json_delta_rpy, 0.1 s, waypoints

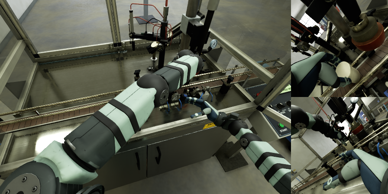R 563 60 118, -51 86 4, 86 51 0, 81, tips 13 -9 104, 18 87 105, 3 88 105, -10 88 102. L 724 199 122, 6 -2 -100, -71 -70 -2, 46, tips 13 -8 104, 18 -67 106, 3 -67 105, -10 -60 102. Camera 126 38 624, 58 33 -74, 49 -87 0

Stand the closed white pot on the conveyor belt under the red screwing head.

{"right": {"position": {"x": -0.4, "y": 0.4, "z": 0.1}, "rotation": {"roll": -0.4, "pitch": -0.1, "yaw": 0.2}, "thumb": {"thumb_x": 0.1, "thumb_y": 0.0, "thumb_z": 0.0}, "index": {"index_x": -0.8, "index_y": -0.1, "index_z": 0.3}, "middle": {"middle_x": 0.1, "middle_y": -0.3, "middle_z": -0.1}, "ring": {"ring_x": 0.1, "ring_y": 0.2, "ring_z": 0.0}}, "left": {"position": {"x": -0.3, "y": 0.8, "z": -32.2}, "grip": 0.38, "thumb": {"thumb_x": 4.4, "thumb_y": -45.0, "thumb_z": -16.0}, "index": {"index_x": -1.7, "index_y": 26.7, "index_z": -7.1}, "middle": {"middle_x": 0.8, "middle_y": 15.7, "middle_z": -4.8}, "ring": {"ring_x": 0.9, "ring_y": 2.1, "ring_z": -0.1}}}
